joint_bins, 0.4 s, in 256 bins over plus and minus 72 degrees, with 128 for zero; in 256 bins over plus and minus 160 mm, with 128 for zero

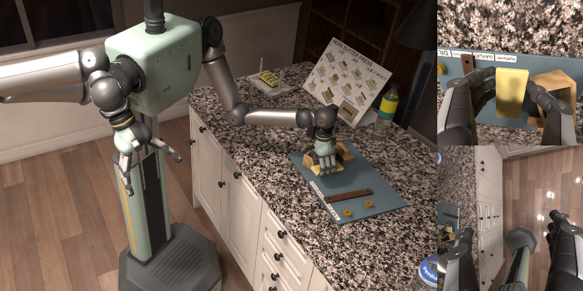R joints 40 114 -5 139 -75 26 -104, 381 -386 451, 43 8 -90, -38 -89 -26, 126, tips 0 -75 145, 23 74 147, 0 74 147, -23 74 147. L joints 22 0 11 89 -10 -106 -37, 597 297 85, 10 0 -100, -81 59 -8, 50, tips 0 36 145, 23 -32 147, 0 -32 146, -23 -32 146. Torso joints 923. Base. Camera 977 -928 1187, -45 63 -63, 81 59 1

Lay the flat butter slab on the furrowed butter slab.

127 128 129 128 128 128 128 255 128 128 128 128 128 128 128 128 128 128 128 128 115 130 130 164 130 125 134 72 128 128 128 128 128 128 128 128 128 128 128 128 128 128 128 128
